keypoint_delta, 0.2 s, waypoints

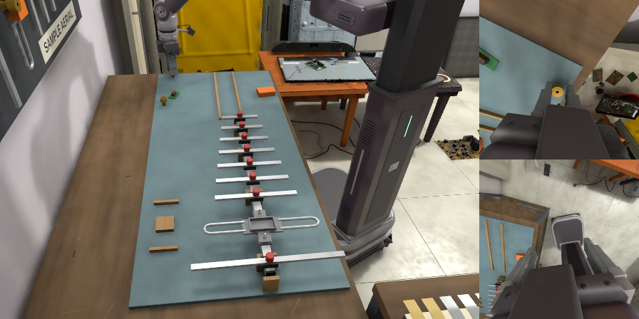R 223 407 1464, 0 100 0, 85 0 53, 94. L -243 629 1318, 1 100 -1, -36 1 93, 29. Base. Camera 667, 1 63 78, 100 -2 0

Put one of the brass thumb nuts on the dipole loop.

R500500500500500500500500500 L500500500510500473489500527
